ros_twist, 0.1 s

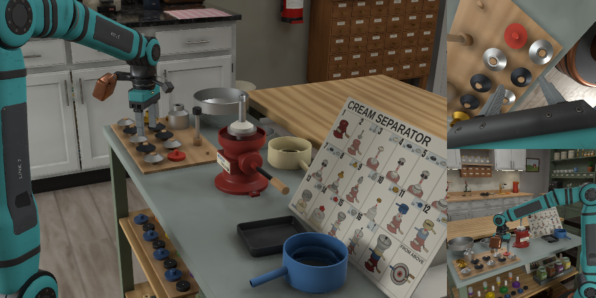R 407 469 93, 0 -1 -100, -53 -85 0, 70. Base. Camera 255 -1055 646, 22 90 -38, 97 -24 0

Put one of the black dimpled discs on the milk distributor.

twist: {linear: {x: -0.005, y: 0.006, z: -0.033}, angular: {x: 0.00, y: 0.00, z: 0.00}}
gripper: {position: 0.070}
cmd_vel: {linear: {x: 0.000, y: 0.000}, angular: {z: 0.00}}
